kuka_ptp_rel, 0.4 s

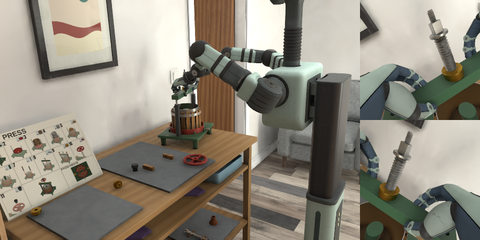R joints 103 44 86 76 42 -11 -58, 661 -168 278, 7 45 -89, 95 24 20, 31, tips 12 19 105, 19 63 105, 4 62 105, -8 37 47. L joints 121 3 63 82 52 18 12, 635 -49 277, 29 -35 -89, -94 -26 -21, 31, tips 12 -16 104, 20 -60 105, 5 -59 105, -9 -36 46. Torso joints 822. Base. Camera -359 1255 643, 58 -76 -30, -80 -60 -5

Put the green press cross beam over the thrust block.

R: PTP_REL {A1 -0.88, A2 0.11, A3 -0.35, A4 0.22, A5 -1.03, A6 0.35, A7 -0.17}
R: GRIP(15.9)
L: PTP_REL {A1 -0.91, A2 -0.14, A3 -0.64, A4 0.13, A5 -0.73, A6 0.90, A7 0.13}
L: GRIP(15.9)
L: SET_thumb({thumb_x 1.4, thumb_y 0.1, thumb_z 0.7})
